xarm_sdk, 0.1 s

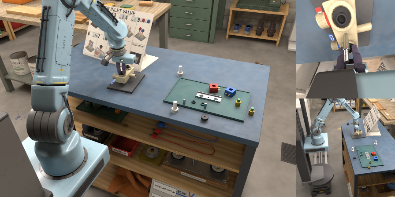R 531 34 82, -1 0 -100, 7 -100 0, 15. Base. Camera -338 -541 675, 72 36 -59, 42 -90 -3
arm.set_servo_cartesian([531.2, 33.7, 82.2, 179.8, 0.5, 3.8])
arm.set_gripper_position(172)
base.move(0.0, 0.0, 0.0)

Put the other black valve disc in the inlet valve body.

arm.set_servo_cartesian([531.1, 33.7, 81.2, 179.8, 0.5, 3.9])
arm.set_gripper_position(355)
